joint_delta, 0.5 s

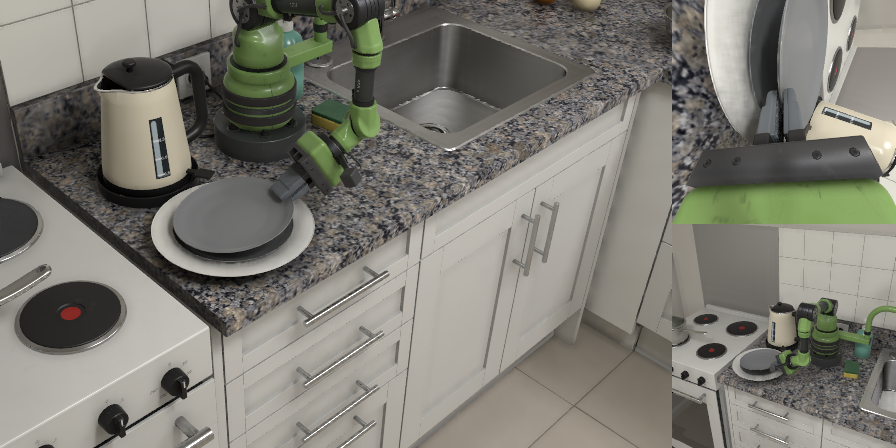R joints 0 68 113 -97 68 72, 235 -147 57, -19 -83 -52, -12 -51 85, 5. Camera 1154 -957 886, -57 58 -59, 70 72 3

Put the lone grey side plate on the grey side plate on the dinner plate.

R501519486494509503495
